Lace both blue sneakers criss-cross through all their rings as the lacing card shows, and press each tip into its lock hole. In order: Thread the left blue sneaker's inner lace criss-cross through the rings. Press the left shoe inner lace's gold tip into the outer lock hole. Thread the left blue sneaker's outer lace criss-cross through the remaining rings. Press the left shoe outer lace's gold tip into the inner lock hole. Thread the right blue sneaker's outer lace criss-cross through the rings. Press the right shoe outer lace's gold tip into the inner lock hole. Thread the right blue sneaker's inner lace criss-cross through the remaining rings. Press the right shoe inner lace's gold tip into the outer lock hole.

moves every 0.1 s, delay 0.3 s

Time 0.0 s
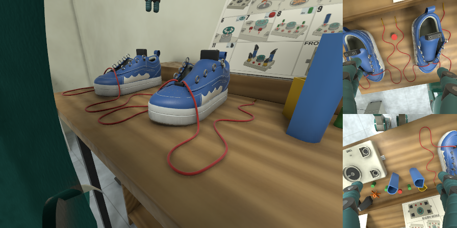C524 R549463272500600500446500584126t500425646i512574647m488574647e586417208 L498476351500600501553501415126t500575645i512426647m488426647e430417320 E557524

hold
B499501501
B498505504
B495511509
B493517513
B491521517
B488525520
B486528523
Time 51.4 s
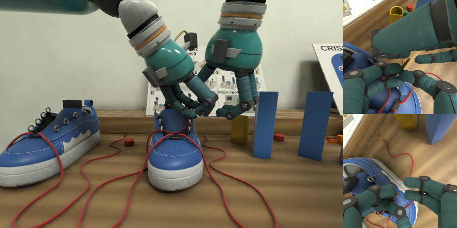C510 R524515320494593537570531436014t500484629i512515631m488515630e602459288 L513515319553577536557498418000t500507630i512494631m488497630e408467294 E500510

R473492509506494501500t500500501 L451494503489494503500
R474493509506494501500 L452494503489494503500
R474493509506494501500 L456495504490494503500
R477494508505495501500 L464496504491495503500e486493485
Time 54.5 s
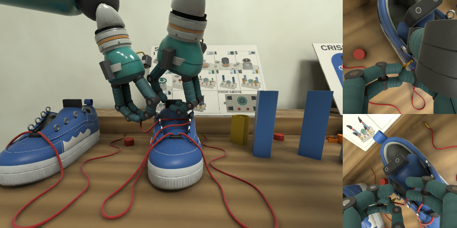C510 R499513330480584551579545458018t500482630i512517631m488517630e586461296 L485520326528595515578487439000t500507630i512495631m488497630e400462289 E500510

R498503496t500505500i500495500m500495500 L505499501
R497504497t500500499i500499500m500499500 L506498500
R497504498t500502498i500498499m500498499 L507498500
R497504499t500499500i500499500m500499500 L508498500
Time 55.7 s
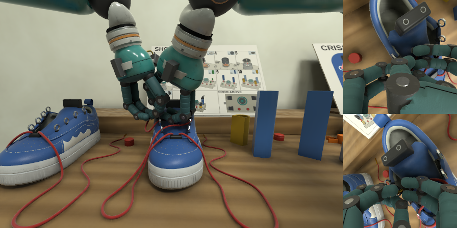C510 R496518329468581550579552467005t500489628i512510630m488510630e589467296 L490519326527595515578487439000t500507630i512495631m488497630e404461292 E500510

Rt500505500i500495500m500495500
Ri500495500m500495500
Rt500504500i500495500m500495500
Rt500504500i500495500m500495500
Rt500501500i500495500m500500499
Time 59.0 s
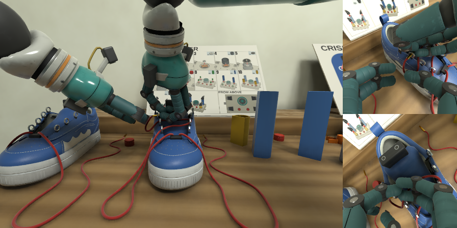C510 R497518328498581558583533456000t500494629i512502630m488504631e573462300 L483519326561554559567506426012t500515630i512486630m488486631e378474271 E500510

R501500500t500503498i500498499m500497498
R504500500
R507499499
R509499499
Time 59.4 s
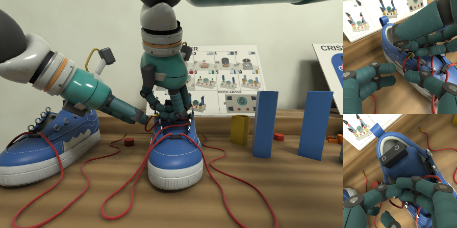C510 R497518329499581559583533456000t500494629i512502630m488504631e572462300 L483519326561553559566506426012t500515630i512486630m488486631e377475270 E500510

R508498499
R505495500e506493498
R501493500
R500495500
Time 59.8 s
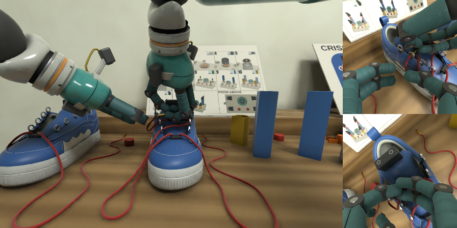C510 R500518328499581559583533456000t500494629i512502630m488504631e574462299 L483519326561553559566506426012t500515630i512486630m488486631e377475270 E500510

hold
hold
hold
R501500499
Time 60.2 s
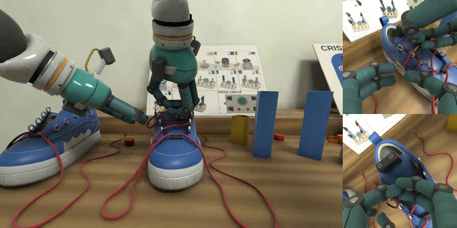C510 R501516328499581559583533456000t500494629i512502630m488504631e576459299 L483519326561553559566506426012t500515630i512486630m488486631e377475270 E500510

R502500499
R505500499
R506500500
R506500500
R506500500499500500500 L501499500500500501500
R505498499496500502500 L504495500498500504500
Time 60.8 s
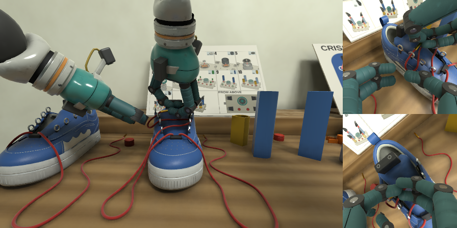C510 R502516328499581559583533456000t500494629i512502630m488504631e577459299 L483519326561553559566506426012t500515630i512486630m488486631e377475270 E500510

R504496498492501503500 L508490499495500507500
R503494498489501504500 L510487499493500509500
R502493498488500504500 L511486499492500510500e520475519
R502493497488500504500 L511485499492500510500
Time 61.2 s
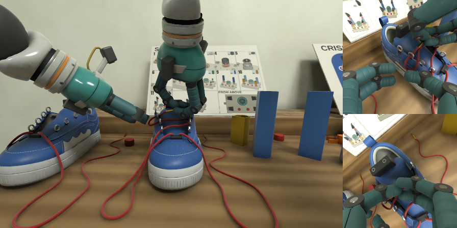C510 R504515328498582557583533455000t500494629i512502630m488504631e580459298 L484518326560555558566507425012t500515630i512486630m488486631e378474271 E500510

R502494497489500504500 L510486499493500510500
R501497498493500503500 L506492499495500506500
L502497500498500502500
hold
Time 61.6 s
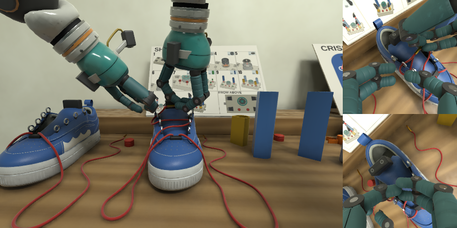C510 R505513326494591542581529449000t500494629i512502630m488504631e584459296 L488512325551568552565508425012t500515630i512486630m488486631e386464278 E500510

hold
hold
L501500500
hold
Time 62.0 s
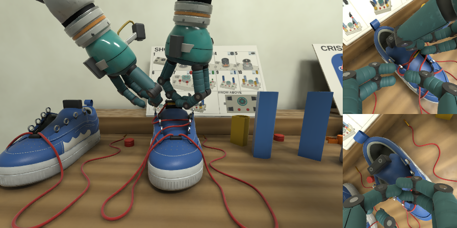C510 R505512326491593536580528447000t500494629i512502630m488504631e585459296 L490510325547573549565508424012t500515630i512486630m488486631e389461281 E500510

R501501500
hold
hold
hold
